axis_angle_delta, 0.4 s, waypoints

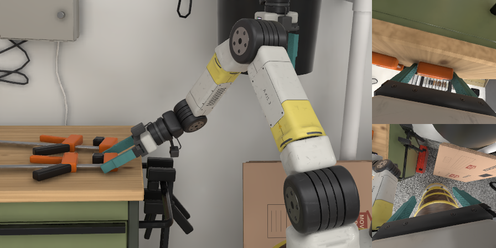R 510 -59 1276, 0 0 -100, 0 -100 0, 110. L 724 329 1007, 38 78 -50, -90 44 0, 99. Camera -753 1002 1566, 82 -51 -27, -52 -85 3

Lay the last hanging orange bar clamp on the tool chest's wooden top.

right position: 0.0 0.0 0.0; rotation: 0.04 -1.00 0.01 0.1
left position: -0.5 -0.9 1.7; gripper: 11.0
